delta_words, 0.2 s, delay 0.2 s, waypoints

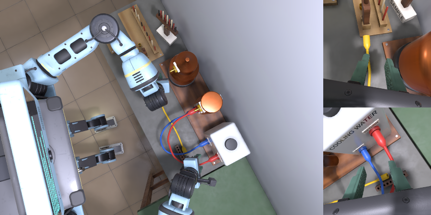R 156 1014 -170, 40 89 24, 14 20 -97, 44. L -29 1071 207, -3 81 59, 100 -2 7, 31. Camera 2004, 0 100 6, 100 0 0

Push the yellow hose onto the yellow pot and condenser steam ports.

R right 0 L left 14 down 25 away 21 tipnear 1 ccw 9
